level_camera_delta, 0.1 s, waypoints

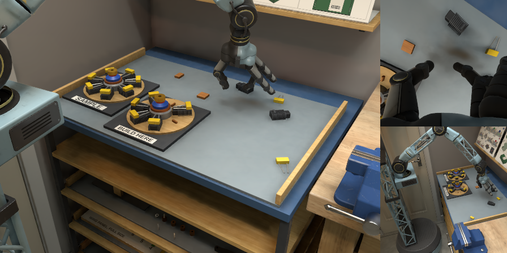R 155 630 1251, 1 98 21, 99 2 -15, 46, tips 0 -35 176, 30 125 157, 0 34 178, -30 120 161. Camera 718, 0 54 84, 100 0 0

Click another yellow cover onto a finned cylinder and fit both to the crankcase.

R636513508497524498501i500500500m500499500r500505495
